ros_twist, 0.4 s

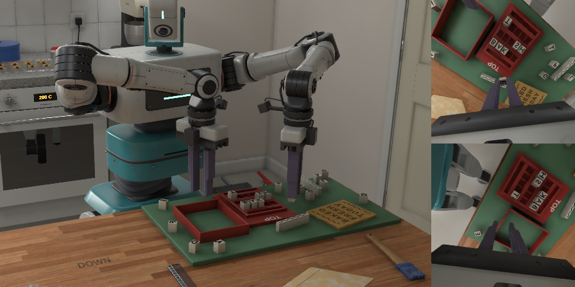R 351 -68 75, 1 1 -100, 98 21 1, 33. L 510 87 89, 1 0 -100, -57 82 -1, 20. Base. Camera 1555 -922 677, -76 57 -31, 59 81 2

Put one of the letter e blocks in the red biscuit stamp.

right_twist: {linear: {x: -0.128, y: -0.143, z: -0.003}, angular: {x: 0.00, y: -0.01, z: 0.73}}
right_gripper: {position: 0.033}
left_twist: {linear: {x: -0.153, y: -0.024, z: -0.002}, angular: {x: 0.00, y: 0.00, z: 1.59}}
left_gripper: {position: 0.018}
cmd_vel: {linear: {x: 0.000, y: 0.000}, angular: {z: 0.000}}
